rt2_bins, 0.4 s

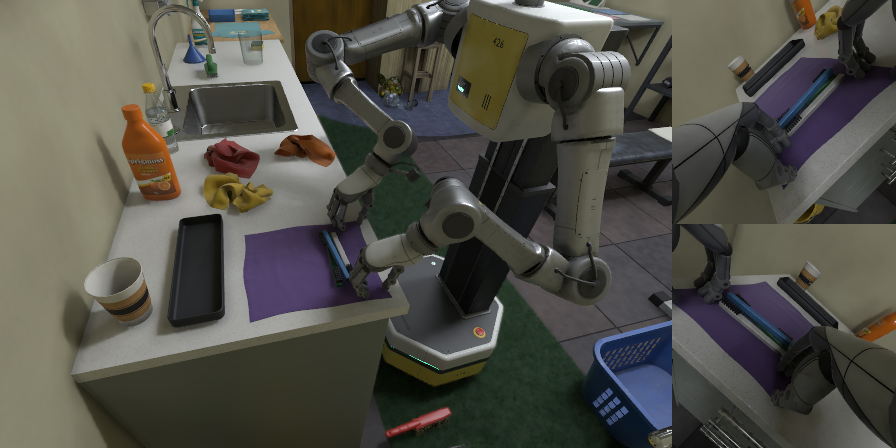R 491 139 932, 3 1 -100, 99 15 3, 30, tips 15 28 134, 25 73 135, 7 74 135, -11 73 132. L 501 336 931, 3 0 -100, -97 24 -3, 28, tips 15 -28 134, 25 -72 135, 6 -72 135, -11 -73 131. Base. Camera 727 755 1505, -23 -72 -66, -96 28 3

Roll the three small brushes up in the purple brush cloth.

0 128 128 128 128 128 128 224 129 132 127 128 125 127 128 126 128 128 128 128 128 128 129 128 128 128 255 130 113 123 127 137 125 128 133 127 128 131 128 128 128 128
